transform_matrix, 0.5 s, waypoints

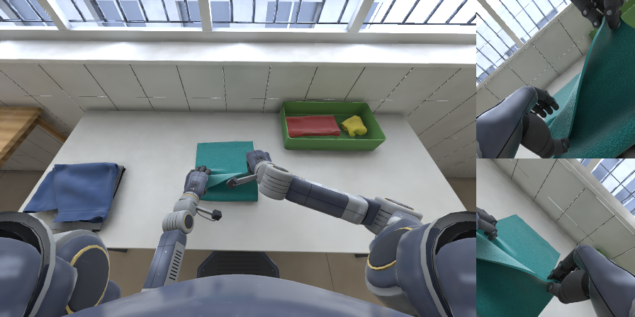R 413 -49 910, 14 3 -99, 97 19 14, 0, tips 15 37 125, 21 49 125, 4 49 125, -12 47 122, -28 49 110. L 403 129 828, 45 -6 -89, -88 13 -45, 52, tips 15 -13 124, 21 -81 125, 4 -81 125, -12 -81 122, -28 -83 109. Base. Head 0 58. Camera 101 0 1488, 53 0 -85, 0 -100 0
right matrix: -0.190 0.972 0.137 0.413 0.982 0.189 0.025 -0.049 -0.001 0.139 -0.990 0.910; gripper: 0.000; thumb: 0.015 0.037 0.125; index: 0.021 0.049 0.125; middle: 0.004 0.049 0.125; ring: -0.012 0.047 0.122; little: -0.028 0.049 0.110
left matrix: -0.140 -0.882 0.451 0.403 -0.990 0.128 -0.059 0.129 -0.006 -0.454 -0.891 0.828; gripper: 0.052; thumb: 0.015 -0.013 0.124; index: 0.021 -0.081 0.125; middle: 0.004 -0.081 0.125; ring: -0.012 -0.081 0.122; little: -0.028 -0.083 0.109
base: 0.000 0.000 0.000
head: 0.000 1.011

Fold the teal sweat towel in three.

right matrix: -0.190 0.971 0.142 0.413 0.982 0.188 0.028 -0.049 0.001 0.144 -0.990 0.910; thumb: 0.019 0.072 0.108; index: 0.019 0.030 0.116; middle: 0.005 0.041 0.121; ring: -0.012 0.048 0.122
left matrix: -0.141 -0.882 0.450 0.399 -0.990 0.128 -0.059 0.118 -0.005 -0.454 -0.891 0.827; gripper: 0.053; thumb: 0.014 -0.013 0.125; index: 0.021 -0.082 0.125; ring: -0.013 -0.080 0.122
base: 0.000 0.001 0.000
